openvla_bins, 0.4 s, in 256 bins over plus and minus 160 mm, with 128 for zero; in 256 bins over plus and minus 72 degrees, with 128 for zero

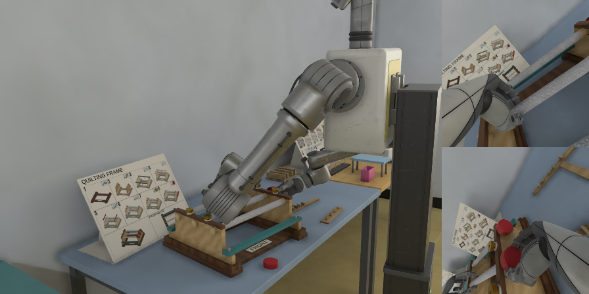R 223 193 1830, -71 20 -67, -54 45 71, 41, tips 14 21 134, 26 79 135, 7 79 136, -11 47 60. L -16 245 1596, 3 97 23, 71 14 -69, 17, tips 16 -35 134, 27 -68 135, 8 -68 135, -11 -47 60. Base. Camera 739, -3 -97 -22

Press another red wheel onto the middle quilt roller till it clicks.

121 130 122 128 128 128 65 127 128 128 128 128 128 128 128 128 128 128 128 130 127 131 128 128 128 5 128 128 128 128 128 128 128 128 128 128 128 128 128 128 128
